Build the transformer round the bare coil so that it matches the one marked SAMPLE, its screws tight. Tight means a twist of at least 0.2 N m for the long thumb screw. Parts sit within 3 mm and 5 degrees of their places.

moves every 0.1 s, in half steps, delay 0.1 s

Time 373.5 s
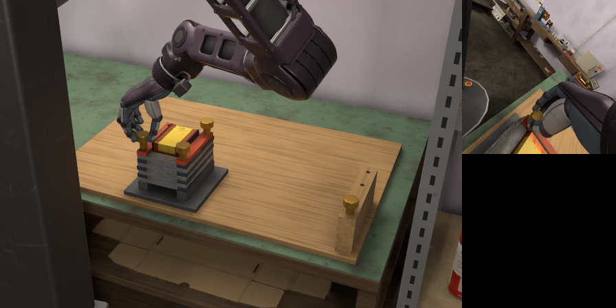C531 R464641500499600501401499512016t513523604i518551605m503554605r489548602l477549591e525582448

Ri499496498
hold
hold
hold
hold
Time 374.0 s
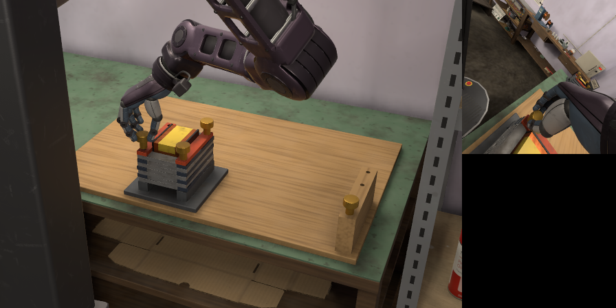C531 R464640500499600501401499512017t513523604i517551605m503554605r489548602l477549591e525582448

R496500504500500498500t500508498i500497499m501496498
R494500506t500502500i500499500m500499500
Rt500499500i500501500m500502500r500501500l500501500
R496502502t500497500i500504500m500504500r500504500l500504500
R496506494t499496499i500507500m500506500r500507500l500507500
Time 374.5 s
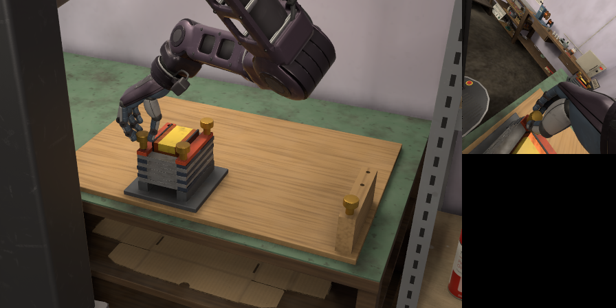C531 R464640501500600501401500512020t514521605i517552605m503555605r489548602l477550591e525582448

R495506482t499493499i500511500m500508500r500515500l500514500
R496504460r500513500l500513500
R501502444t499497500
R514500459
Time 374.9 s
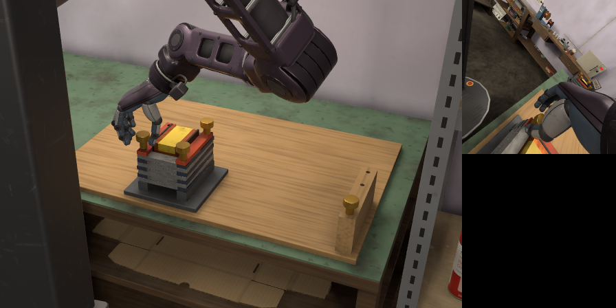C531 R464641495500600501401500512036t513514604i517562605m503563605r489562602l477564592e527582443

R529500484
R523500515498500500500
R510500537t500501500
R505500548
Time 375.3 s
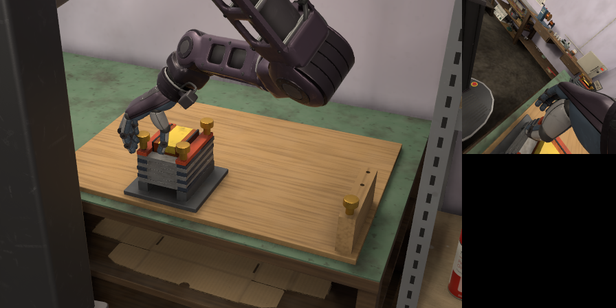C531 R468641493500600500401500512036t513514604i517563605m503563605r491566602l477566591e529580443

R509500555
R511500555r499493499
R509502551
R490502533i499496500m499493499r500499500
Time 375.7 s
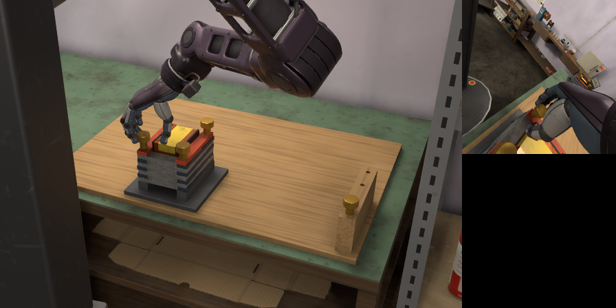C531 R469641502500600500401500511040t513515604i519569605m504566605r490564602l477566591e526580450

R469500508i499492500m500498500
R467500476
R477498451i500499500m500501500
R490498437i500501500
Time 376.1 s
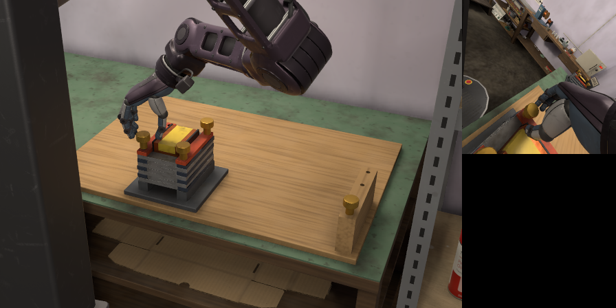C531 R465642503500600500401500512035t513515604i518563605m503563605r490564602l477566591e524582450

R498500436
R514502457
R529500486
R525500515
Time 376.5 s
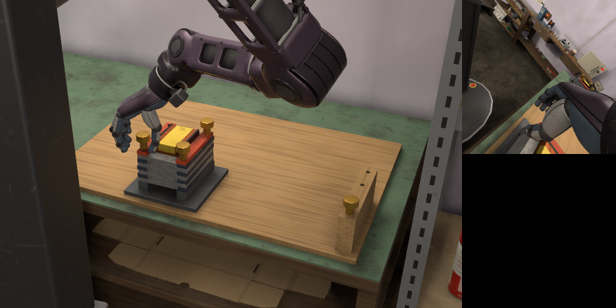C531 R466641491500600500401500512036t513515604i518564605m503563605r490564602l477566591e529580441

R512500537
R505500548
R507500556
R511502555r499493499
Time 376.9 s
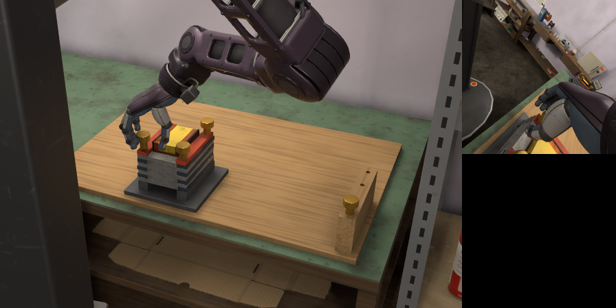C531 R468641497500600500401500511037t513515604i518564605m504566605r490569603l477566591e527580447

R509502551r499496500
R490500531i499496500m500494499r500499500
R469500508i499492500m500498500r500501500
R467500476
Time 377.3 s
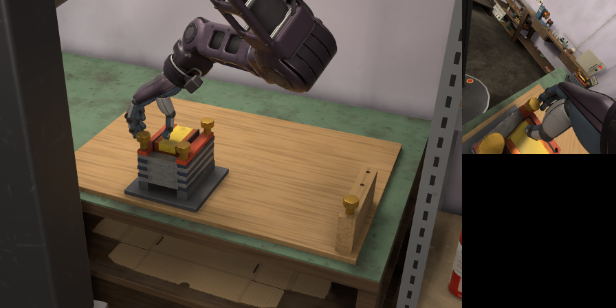C531 R467641505500600500401500512036t513515604i518565605m503563605r489563602l477566591e524581451

R477500451i500499500m500501500
R490500435i500501500
R500500436
R514500457
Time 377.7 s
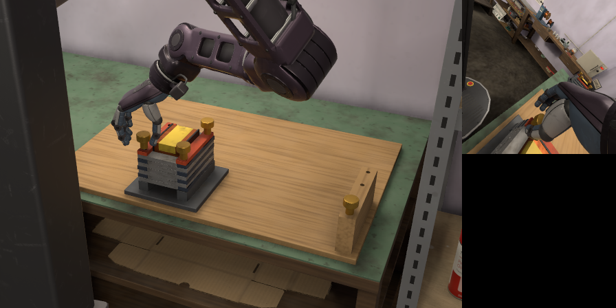C531 R464641495500600500401500512036t513515604i518563605m503564605r490564602l477566591e527581443

R527500486
R523500515
R512500537
R505500546
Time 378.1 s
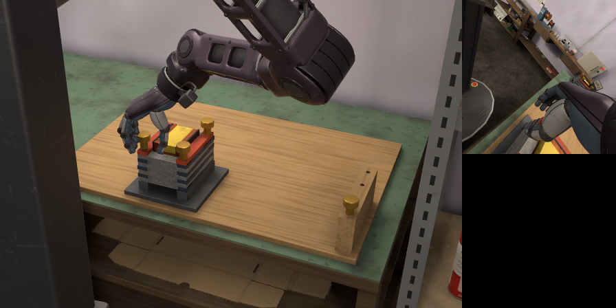C531 R468641493500600500401500512036t513515604i518564605m503564605r490565602l477566591e529580443

R507500554r499496500
R509500555r499493500
R507500550m499494500r499496500
R490500531m500494500r499499500
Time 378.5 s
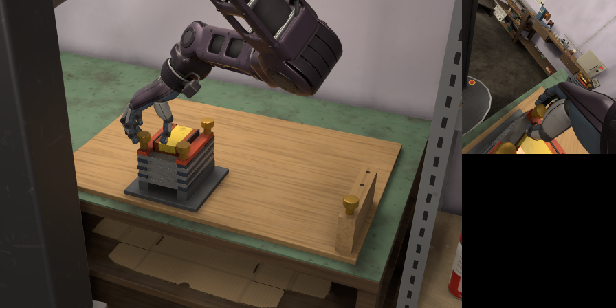C531 R469641502500600500401500511040t513515604i519569606m503566605r490564602l477566591e526580450

R470500506i499493499m500498500
R467500474i500496500r500501500
R477500451i500499500m500501500
R490500437
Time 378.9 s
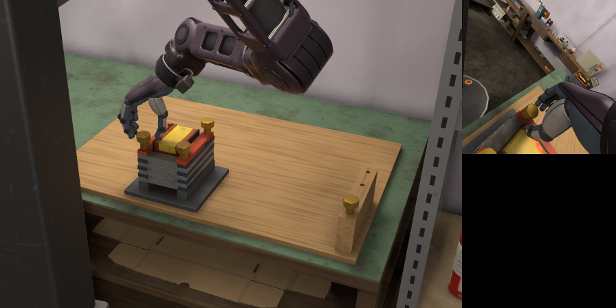C531 R465641503500600500401500512035t513515604i518563605m503563605r489563602l477566591e524581450

R500500438i500501500
R514500457
R527500486
R523500515
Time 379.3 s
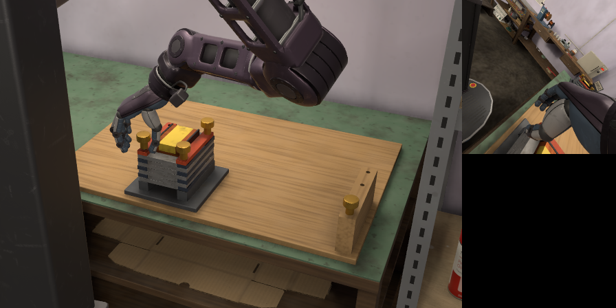C531 R466641491500600500401500512036t513515604i518563605m503564605r489564602l477566591e530580441

R512500537
R505500546
R507500554
R511500555r499493499
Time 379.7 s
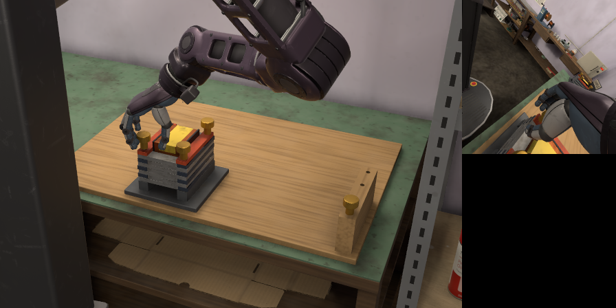C531 R468641497500600500401500511037t513515604i518564605m504566606r490569603l477566591e528580447

R509502551m499495499
R488502531m499494499r500499500
R468500504i499492499m500498499
R467500474i499496500
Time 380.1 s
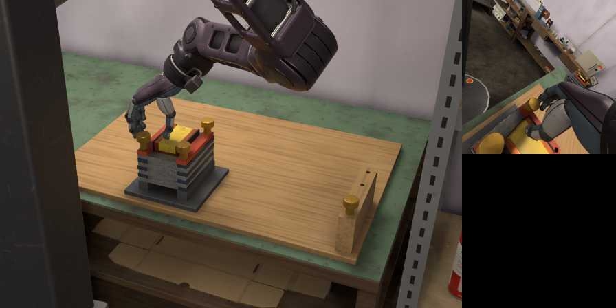C531 R467642505500600500401500512036t513515604i518565605m503563605r489563602l477566591e524581452

R479500451i500499500m500501500
R490500437
R500498438i500501500
R514500459
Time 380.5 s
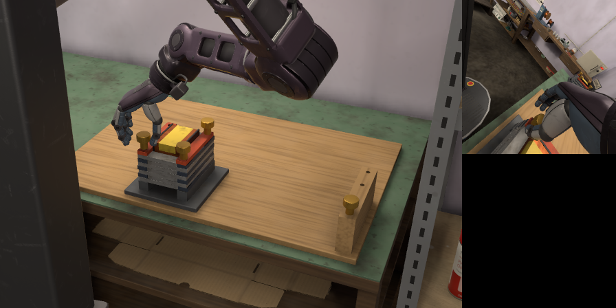C531 R464641495500600500401500512036t513515604i518563605m503564605r489564602l477566591e527581444

R529500486
R523500515
R512500535
R503500546
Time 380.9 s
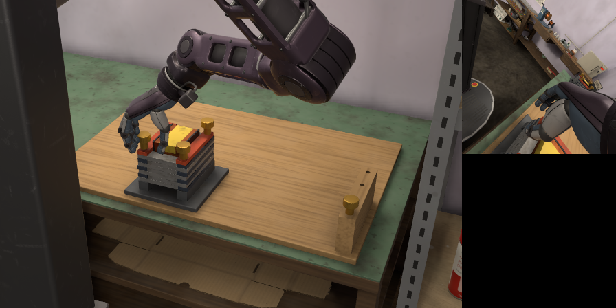C531 R468641493500600500401500512036t513515604i517563605m503564605r490565602l477566591e530580443

R507500556
R511502555r499493499
R511500551m499494499
R508500533r500499500
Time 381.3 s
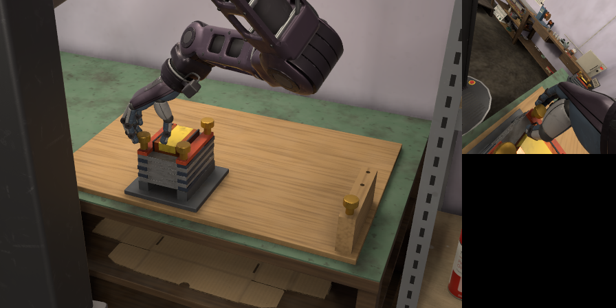C531 R468641501500600500401500511040t513515604i519567606m503569606r489564602l477566591e527580449

Ri499492500m500498500r500501500
R500500502i500492499
Rm500501500
R496500498i500492499
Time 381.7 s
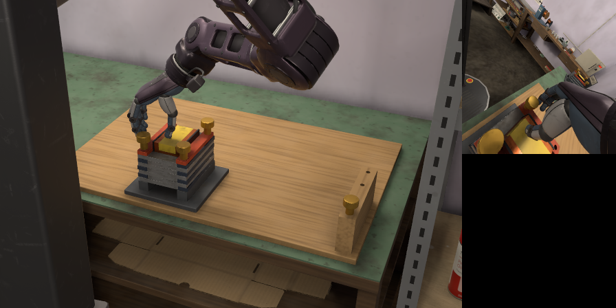C531 R470641506500600500401500512037t513515604i517567606m503563605r489564602l477566591e526580451

R480500497
R464500492i500493499
R468500472
R479500451i500502500
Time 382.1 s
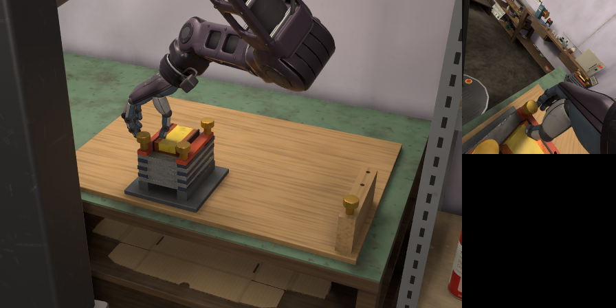C531 R466641505500600500401500512034t513515604i517560605m503564605r489564602l477566591e525581452

R490500437i500504501
R498500438
R514500459
R529500484
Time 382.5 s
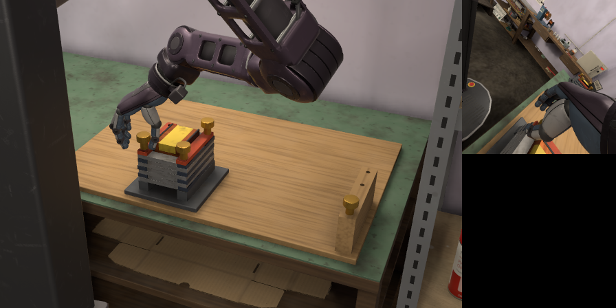C531 R464641492500600500401500512036t513515604i517563605m503564605r489564602l477566591e529581442

R525500513
R512500537
R503500548
R507500554r499497500
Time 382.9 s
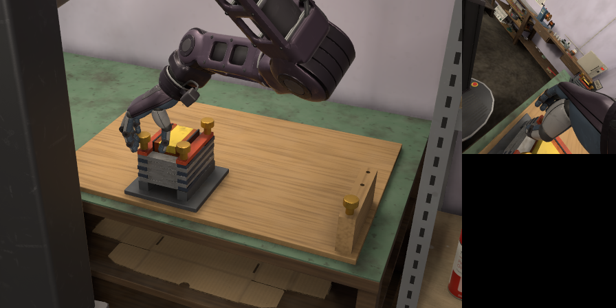C531 R468641495500600500401500511036t513515604i517563605m503564605r491569602l477566591e529580445

R509500555m500499500r499493500
R507500550
R490500533m500494499r500499500
R470502506i499493499m500498500
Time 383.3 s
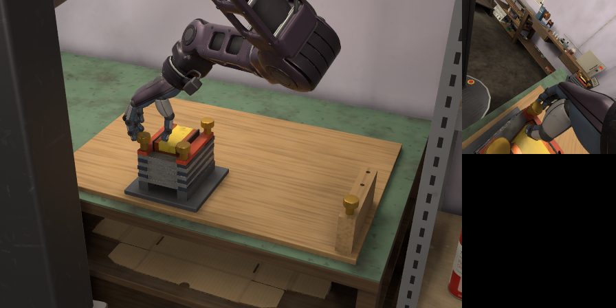C531 R469641505500600500401500512038t513515604i518568606m503564605r490563602l477566591e526580452

R467500474r500501500
R477498451i500499500m500501500
R490500437i500501500
R500500436
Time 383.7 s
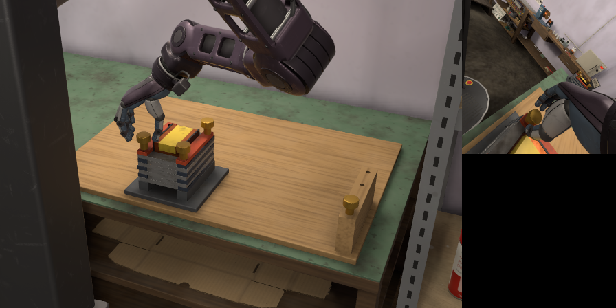C531 R464641499500600500401500512035t513515604i517563605m503563605r490564602l477566591e526581446

R516500457
R527500486
R521500515
R512500537
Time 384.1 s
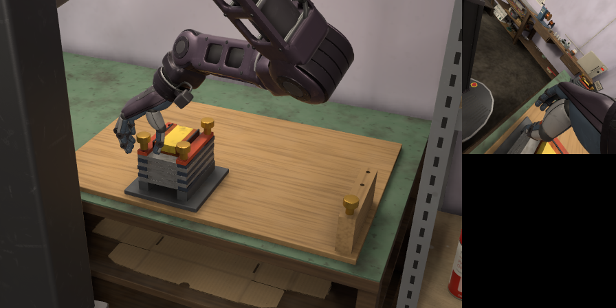C531 R468641491500600500401500512036t513515604i517564605m503564605r490564602l477566591e530579442

R505500546
R507500554r499497500
R509502555r499493499
R509502551m499495499
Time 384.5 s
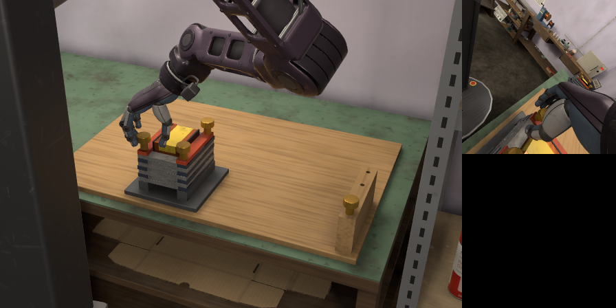C531 R468641499500600500401500511038t513515604i517564605m504568605r490567602l477566591e528580447

R490500533m500494499
R470500506i499493500m500498500r500501500
R467500474i500496500
R477500451i500499500
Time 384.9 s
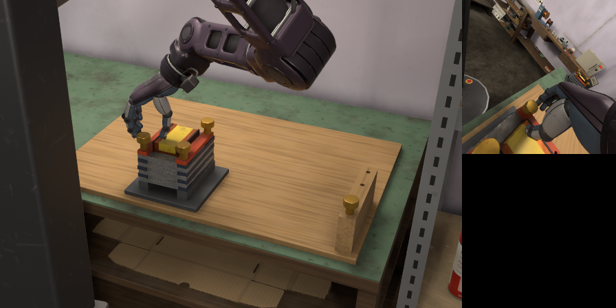C531 R466642504500600500401500512036t513515604i517564605m503563605r490564602l477566591e525581451

R490498437
R500498438i500501500
R514500457
R527502486
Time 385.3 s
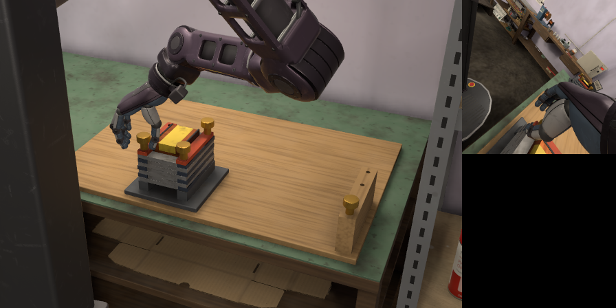C531 R464641492500600500401500512036t513515604i517563605m503563605r490564602l477566591e529580443

R523502517
R512500539
R503498548
R503500554r499496500
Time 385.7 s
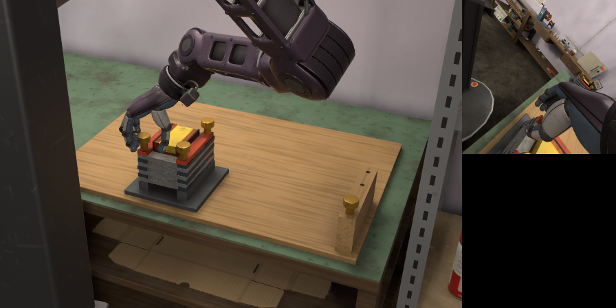C531 R468641495500600500401500511036t513515604i518564605m503563605r491570602l477566591e529579446

R490500541r499493500
R477502521r499497500
R477500487
R488498459r500501500
